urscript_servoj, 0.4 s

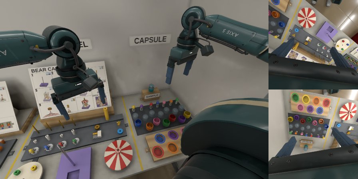R joints 24 100 -4 112 -74 105 -158, 323 -445 394, 0 0 -100, 0 100 0, 110. L joints 111 1 -96 83 -69 87 -100, 411 -77 360, 0 0 -100, 0 100 0, 110. Torso joints 494. Base. Head -36 37. Camera 101 -53 633, 64 -47 -60, -59 -81 0
servoj([0.4163, 1.7391, -0.0700, 1.9600, -1.2864, 1.8320, -2.7560]) # right
rq_move(0) # right
servoj([1.9340, 0.0233, -1.6724, 1.4527, -1.1989, 1.5259, -1.7388]) # left
rq_move(0) # left
set_torso([0.494])
set_base([0.000, 0.000, 0.0000])
set_head([-0.6321, 0.6430])

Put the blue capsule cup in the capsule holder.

servoj([0.4407, 1.7418, -0.0909, 1.9654, -1.2839, 1.8311, -2.7547]) # right
servoj([1.9366, 0.0253, -1.6712, 1.4596, -1.1985, 1.5256, -1.7340]) # left
set_base([0.023, -0.015, 0.0405])
